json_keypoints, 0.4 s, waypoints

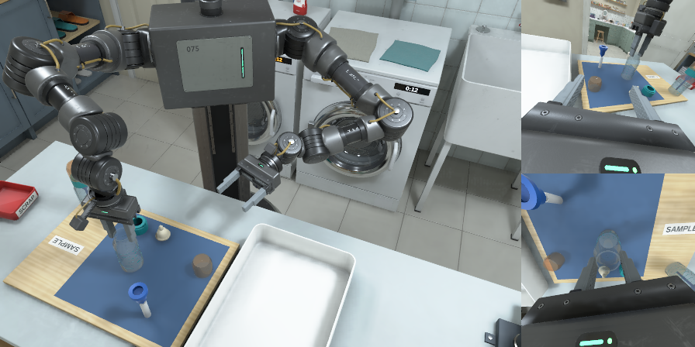R 601 -266 145, 0 0 -100, -36 -93 1, 40. L 525 7 148, 62 -77 -17, -78 -63 0, 82. Base. Camera 1243 -17 920, -71 9 -69, 14 99 -1
{"right": {"points": [601.3, -265.1, 264.5, 611.6, -237.4, 144.4, 590.2, -293.8, 144.7]}, "left": {"points": [450.9, 99.6, 169.0, 485.0, -24.5, 148.2, 564.5, 39.3, 147.9]}, "base": [0.0, 0.0, 0.000]}

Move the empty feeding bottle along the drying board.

{"right": {"points": [600.0, -265.3, 254.7, 610.7, -238.2, 134.7, 590.2, -292.1, 134.6]}, "left": {"points": [450.7, 99.5, 169.1, 484.8, -24.6, 148.4, 564.4, 39.2, 148.0]}, "base": [0.5, 0.0, -0.001]}
